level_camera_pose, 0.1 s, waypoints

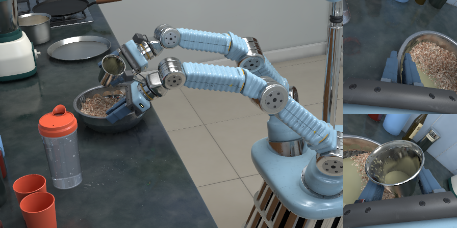R -245 734 1645, -86 37 -35, -51 -65 56, 65. L -224 794 1476, -83 56 -1, -11 -16 98, 15. Camera 876, -3 48 88, 100 6 0
R439683661414537465449435556065 L444699619417556499489484598015

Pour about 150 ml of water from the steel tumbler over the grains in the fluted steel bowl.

R439684660418541459443448563055 L444699619417556499489484598000
